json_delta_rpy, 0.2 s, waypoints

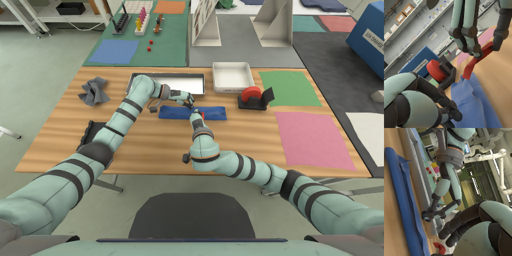R 442 -31 886, 57 -25 -78, 80 39 46, 20, tips 13 23 104, 18 56 105, 3 56 105. L 531 7 855, -4 -45 -89, -12 89 -44, 0, tips 11 -49 101, 19 -39 103, 4 -35 101. Base. Head 0 52. Camera 135 0 1348, 51 0 -86, 0 -100 0

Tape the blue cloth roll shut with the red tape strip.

{"right": {"position": {"x": -0.1, "y": -0.8, "z": 0.5}, "rotation": {"roll": 0.2, "pitch": 0.4, "yaw": 0.8}, "thumb": {"thumb_x": -0.2, "thumb_y": 0.1, "thumb_z": 0.0}, "index": {"index_x": 0.4, "index_y": 0.3, "index_z": 0.1}, "middle": {"middle_x": 0.0, "middle_y": 0.6, "middle_z": 0.0}}, "left": {"position": {"x": -10.0, "y": 2.0, "z": -5.6}, "rotation": {"roll": -0.3, "pitch": 0.3, "yaw": 0.0}, "thumb": {"thumb_x": 0.0, "thumb_y": 9.0, "thumb_z": 4.0}, "index": {"index_x": 1.0, "index_y": -1.0, "index_z": 0.0}, "middle": {"middle_x": -1.5, "middle_y": -6.7, "middle_z": 3.2}}, "base": {"forward": -0.1, "left": -0.1, "turn_left": 0.0}}
